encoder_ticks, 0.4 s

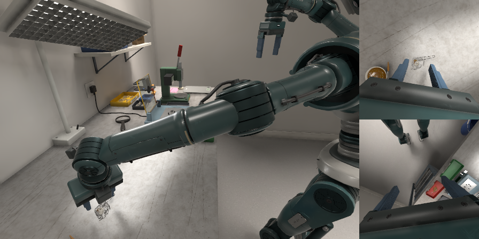R joints 124 13 -88 94 -56 97 -96, 352 13 365, 0 0 -100, 0 100 0, 110. L joints 54 90 -84 42 -46 56 -55, 313 781 61, 40 3 -92, 10 -99 1, 52. Torso joints 480. Camera -116 803 476, 74 -51 -44, -58 -81 -3
3457,2199,1052,3121,1409,3151,955,110,2663,3071,1095,2528,1520,2684,1418,52,480

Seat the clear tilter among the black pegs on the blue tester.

3457,2199,1052,3122,1409,3151,955,110,2620,3011,1074,2454,1591,2656,1383,52,480
